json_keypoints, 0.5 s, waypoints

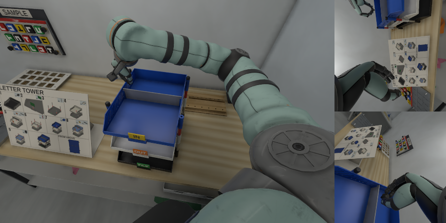R 508 -183 360, 6 -25 -97, 98 20 0, 12, tips 13 26 104, 18 50 105, 3 50 105. L 507 245 396, 55 44 -71, -53 84 10, 28, tips 13 -19 105, 18 -59 106, 3 -59 105. Base. Head -34 46. Camera 74 -45 671, 55 -39 -73, -56 -83 2
{"right": {"points": [501.1, -152.9, 476.3, 492.3, -186.5, 360.4, 523.3, -180.2, 360.5], "thumb": [13.2, 26.2, 104.4], "index": [18.2, 50.2, 105.4], "middle": [3.3, 50.4, 104.8]}, "left": {"points": [441.1, 191.8, 481.1, 494.7, 264.7, 398.7, 520.2, 224.4, 393.7], "thumb": [13.1, -18.6, 104.6], "index": [18.1, -59.2, 105.7], "middle": [3.3, -59.2, 104.7]}, "base": [0.0, 0.0, 0.000], "head": [-0.600, 0.800]}

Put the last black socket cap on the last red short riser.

{"right": {"points": [502.7, -154.6, 475.5, 499.6, -187.2, 359.6, 519.2, -183.2, 359.7], "thumb": [13.9, 30.1, 103.5], "index": [17.7, 48.1, 104.9], "middle": [3.6, 50.2, 104.1]}, "left": {"points": [442.6, 190.1, 480.8, 496.2, 263.0, 398.4, 521.9, 222.6, 393.4], "thumb": [13.2, -18.7, 104.6], "index": [18.0, -58.9, 104.9]}, "base": [-12.9, 12.2, -0.060], "head": [-0.599, 0.799]}
